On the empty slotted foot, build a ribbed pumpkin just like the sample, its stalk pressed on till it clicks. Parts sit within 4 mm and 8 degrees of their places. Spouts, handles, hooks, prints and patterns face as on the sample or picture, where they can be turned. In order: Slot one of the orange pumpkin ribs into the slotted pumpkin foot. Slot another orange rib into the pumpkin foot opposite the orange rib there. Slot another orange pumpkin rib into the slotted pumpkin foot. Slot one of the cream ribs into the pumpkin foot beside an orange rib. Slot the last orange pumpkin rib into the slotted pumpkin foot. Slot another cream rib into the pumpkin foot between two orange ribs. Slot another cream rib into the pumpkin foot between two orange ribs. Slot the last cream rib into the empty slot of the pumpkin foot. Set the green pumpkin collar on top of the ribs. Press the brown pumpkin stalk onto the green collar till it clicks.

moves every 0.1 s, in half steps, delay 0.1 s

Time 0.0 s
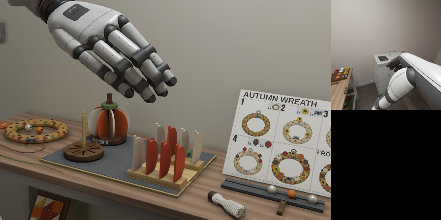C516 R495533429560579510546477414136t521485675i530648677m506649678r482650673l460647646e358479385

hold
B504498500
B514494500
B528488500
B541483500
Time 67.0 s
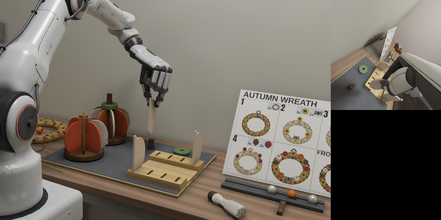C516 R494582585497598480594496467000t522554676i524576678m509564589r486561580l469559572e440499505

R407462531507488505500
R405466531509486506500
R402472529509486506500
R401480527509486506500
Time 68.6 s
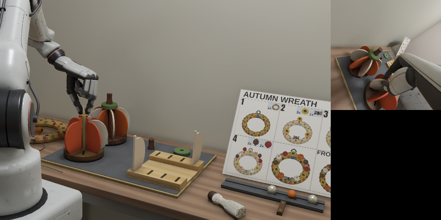C516 R436596594510598480599491506000t522554676i524576678m509564589r486561580l469559572e414497504

hold
hold
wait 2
R504502491499500502500
R505508487497502503500
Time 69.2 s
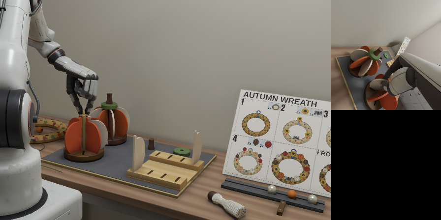C516 R436596594509598480599492506000t522554676i524576678m509564589r486561580l469559572e414497504

R506510490497502503500
R503510493
R500510494
R500510496
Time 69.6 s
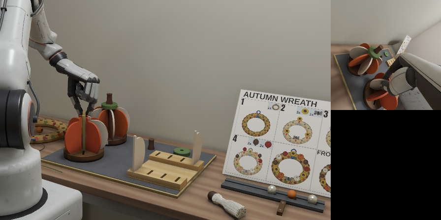C516 R436599592507597478600494506000t522554676i524576678m509564589r486561580l469559572e415498505

R501514498
R501518498
R501516498
R501510498
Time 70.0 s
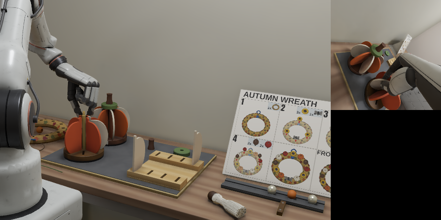C516 R436603592508597478600493505000t521554676i524576678m509564589r486561580l469559572e414499506

R501504498
hold
hold
R502496496t502510497i501488496
Rt501503499i501496499
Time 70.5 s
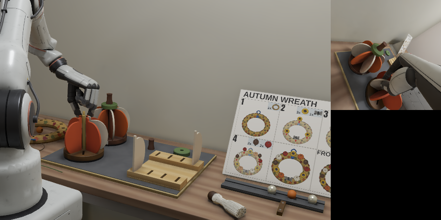C516 R436604592508597478600493506000t521554676i524576678m509564589r486561580l469559572e414499506

Rt500499500i500501500
R501496498t500499500i500501500
Rt500498500i500502500
Rt500498500i500502500
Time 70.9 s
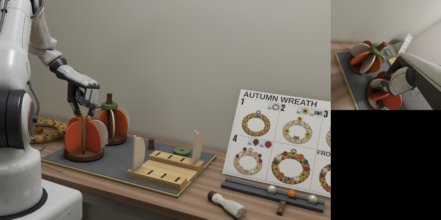C516 R436604592508597478600494506000t521553676i523578679m509564589r486561580l469559572e414499506

Rt500495500i499507499m500499503r500499502l500499502
Rt500495500r500500505l501496504
R500484500t500497500i499505500m500498510r500498505l501498507
R498468504m500499506r500498509l501499505
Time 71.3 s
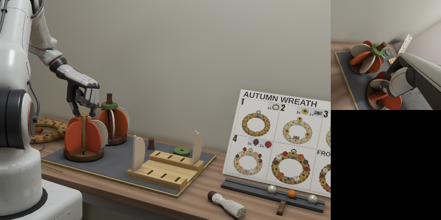C516 R436603592508597478600494506004t521548676i523583678m509563591r486560582l469557574e414499506

R507458503500502500500m500497507r500498507l501500503
R524458499499506502500m500498505r500499506l500500502
R552454493501510503500m500499505l500500502
R577450486501512503500r500500503l500500502
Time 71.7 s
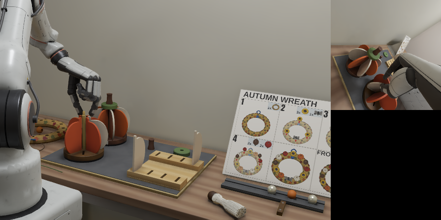C516 R438596593507597478600494504004t521547676i522585678m510560600r486558591l470556580e416498505

R592454481501516503500m499501502r500499502l501500502
R599464480500518500500m499501502l501500502
R602478477499516497500m499501502l501500503
R604492473497516497500m500501502
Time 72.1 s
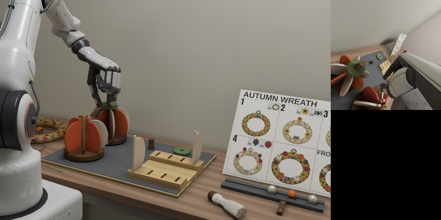C516 R457587591503598479600496492004t521547676i522585678m509560603r486557594l470556582e424495503

R603504470496516494500m500501502
R601512470496516494500
R600516467496516494500
R600516465497514497500
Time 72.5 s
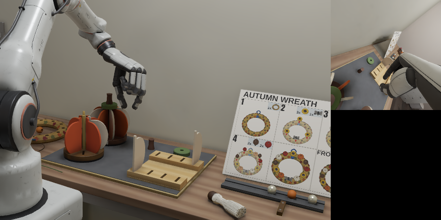C516 R479587585502597476598493480005t521547676i522585678m509562605r486557594l470556584e433496504

R600516465497514497500
R601512463499516497500
R599512463501516498500
R601508463503514499500
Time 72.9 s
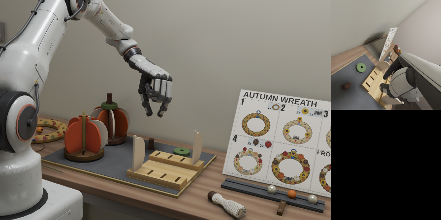C516 R501591578500596474595491469005t521547676i522585678m509562606r486557594l470556585e443500505

R602506462503514499500
R600502461504516500500
R590500465504514500500
R577500469504512500500
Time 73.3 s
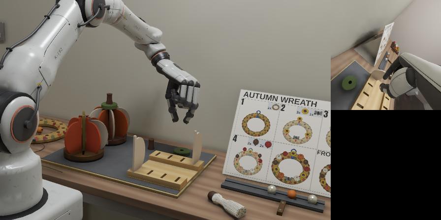C516 R523592571497597476590493458005t521547676i522585678m509562606r486557594l470556585e453503504

R555504477503508497500
R533508483503504497500
R514504493
hold
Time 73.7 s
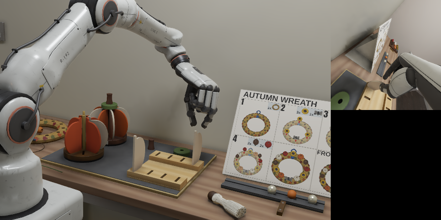C516 R536594567495598479588494452005t521547676i522585678m509562606r486557594l470556585e460506503

R498498499
hold
hold
hold
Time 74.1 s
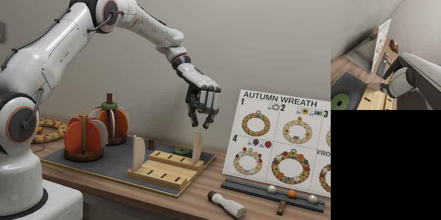C516 R536594566496598479587494452005t521547676i522585678m509562606r486557594l470556585e460506503

R497512497
R496528494
R495538491
R497536490t500501501i500497500
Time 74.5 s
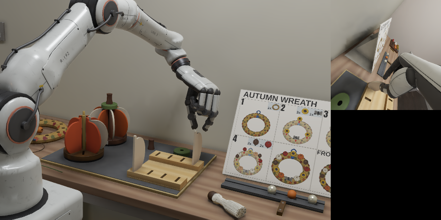C516 R536597566496598479588493452005t521547676i522585678m509562606r486557594l470556585e460507504

R499526491t500503501i500495500
R499516493t500504500i500494500
R498508495t500506500i501494500
R499504497t500506500i501494500
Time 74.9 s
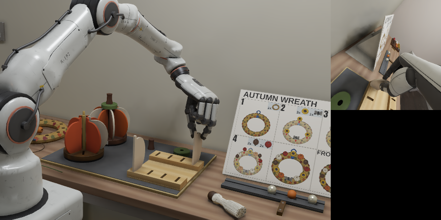C516 R536603565496598479588493452000t521550677i523581679m509562606r486557594l470556585e460507504

Ri501494500
Rt500502499i500496499
Rt501508497i501491496m500500497r500501497l500500498
Rt502514495i503486494m500499495r500500496l500500496
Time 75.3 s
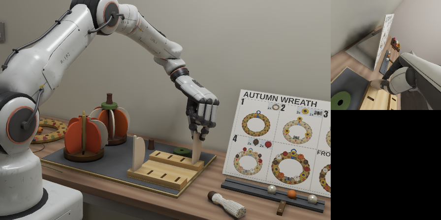C516 R536604565496598479587493452000t521553677i523577679m509562606r486557594l470556585e460507504

Rt502517494i502487494r500500496l501500496
Rt502517494i503485494m500500495r500500496l501501496
R499496497t502515495i502484494m500500495r500500496l501501496
R499486497r500500496
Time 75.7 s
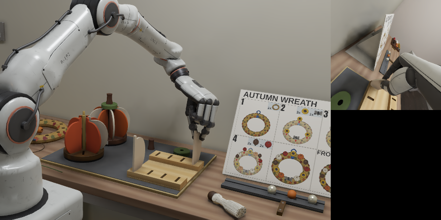C516 R536604565496598479587493452000t521555676i523577678m509561600r486557589l470556580e460507504

R499474497m500500496r499501496l500501497
R498466499500498500500m500500496r499501496l500501497
R494466500498492499500
R487466501496480498500m500500496r500501497l500501497
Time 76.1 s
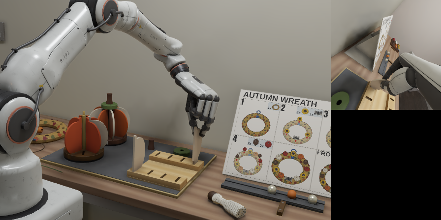C516 R535600565496598479588493452000t521555676i523576678m509561595r486558584l470558576e460506503

R480466501497470497500
R476466501498466495500m500501497r500502498l500501498
R472468499495464496500
R470472499495462496500m500502498r499502499
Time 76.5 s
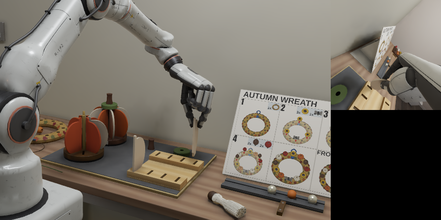C516 R532593565502597476595491471000t521555676i523576678m509562591r486559581l469559573e454497498

R471474497497462497500
R470476494498464495500
R471476492498464495500
R469478492499464497500
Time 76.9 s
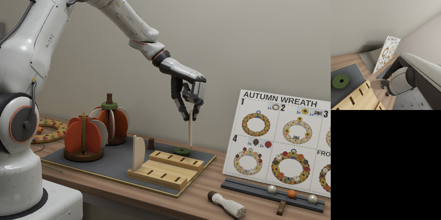C516 R526587565513596475599487499000t521555676i523576678m509564589r485560580l469559573e447487489

R469480492499464497500
R467482491499464497500
R466484488501464498500
R468484489501464498500
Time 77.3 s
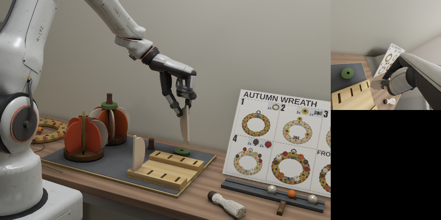C516 R520584563522595479595484527000t521555676i523576678m509564589r485560580l469559573e441479478

R466484488501464498500
R464486488501462498500
R465488486503462499500
R464490483503464499500
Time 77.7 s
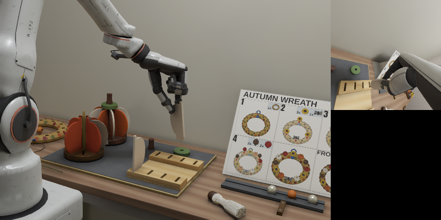C516 R513581561529595486583482553000t521555676i523576678m509564589r485560580l469559573e436473466

R464490483503464499500
R461490484503464499500
R461492484503464499500
R461494484503464499500
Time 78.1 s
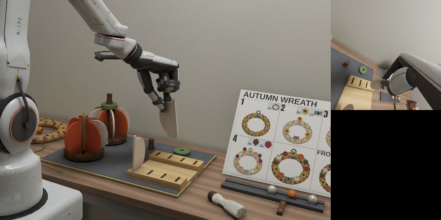C516 R505579559533594496565480573000t521555676i523576678m509564589r485560580l469559573e431470453

R462496482502464501500
R460498482500462500500
R459498483500462500500
R459500483502464501500
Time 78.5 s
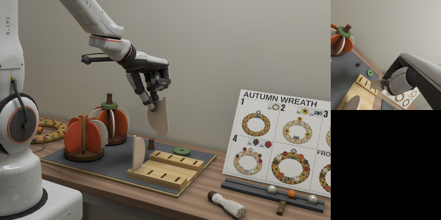C516 R496578556534594506541479589000t521555676i523576678m509564589r485560580l469559573e426468442

R460502486502464501500
R460504486500462500500
R460506486498462499500
R458510485497464501500
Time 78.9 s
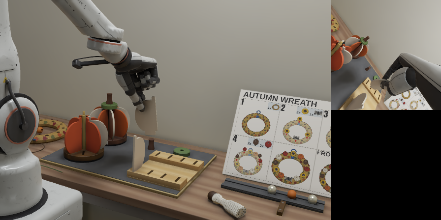C516 R486578553532593517515478596000t521555676i523576678m509564589r485560580l469559573e422469434

R461506489497464501500
R461508489497462501500
R463508491497464503500
R464508492495464502500
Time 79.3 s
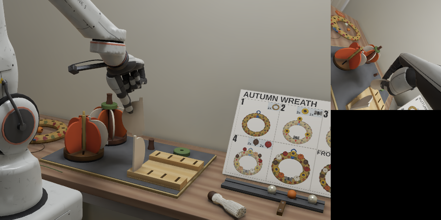C516 R477579550527593523487480597000t521555676i523576678m509564589r485560580l469559573e420469432

R466506493495464502500
R467506495495464502500
R468508498495462502500
R470508499495462502500
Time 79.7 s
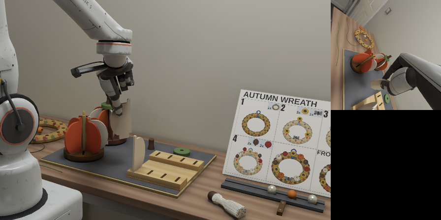C516 R468581549520594527461483590000t521555676i523576678m509564589r485560580l469559573e421469434

R472508499495464502500
R473508502495464502500
R472510504493462501500
R474510505493464501500t503514496r500501499
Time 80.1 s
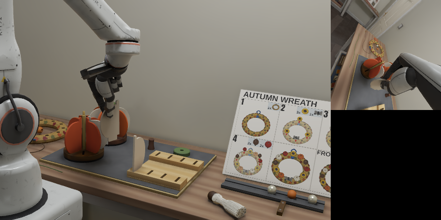C516 R460583548512595528437486576000t521555676i523576678m509564589r485560580l469559573e425468440

R474508505495464502500
R476508505495462502500
R475510507495464502500
R475510509495464502500
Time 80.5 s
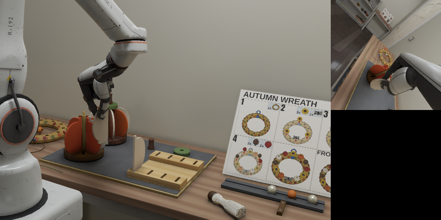C516 R454585549505597526418489556000t521555676i523576678m509564589r486561580l469559572e431469448

R476510512497462501500
R478510513497462501500
R477512514496464500500
R476514516496464500500
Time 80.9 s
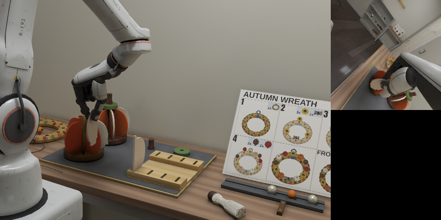C516 R448588551497597523405490531000t521555676i523576678m509564589r486561580l469559572e437471458

R476516521498464499500
R479520526500466500500
R481522531500468500500
R485524531498478499500
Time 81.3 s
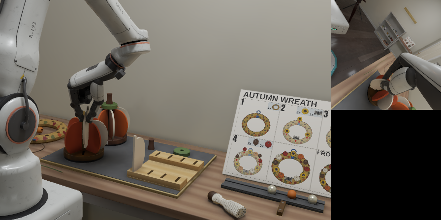C516 R443591555492598520400491505000t521555676i523576678m509564589r486561580l469559572e441475469

R491522529500490500500
R496512516502496501500
hold
hold
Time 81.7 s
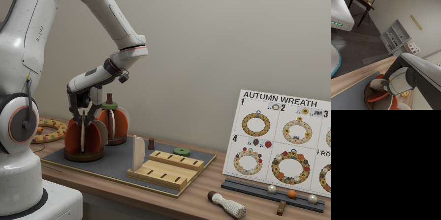C516 R440596561490598518401491493000t521555676i523576678m509564589r486561580l469559572e443479478

hold
hold
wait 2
R498504504502502496500
R497510507504502495500
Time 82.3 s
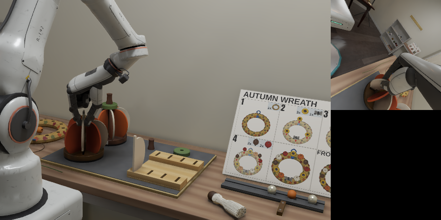C516 R440596561490598518401491493000t521555676i523576678m509564589r486561580l469559572e443479478

R498510506
R499510502501500498500
R500510500
R501510498
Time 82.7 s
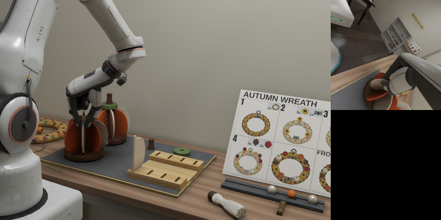C516 R440599563493598520400494494000t521555676i523576678m509564589r486561580l469559572e443480479

R501514498
R499518497
R499516497
R502510496
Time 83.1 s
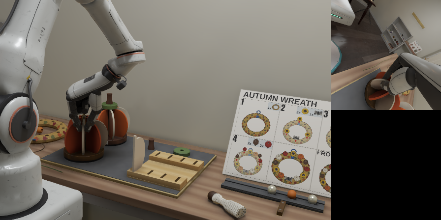C516 R440602563493598520400494494000t521555676i523576678m509564589r486561580l469559572e443481481

R502504496
hold
hold
Rt503511497i502488496
R499496497t501504499i501496499
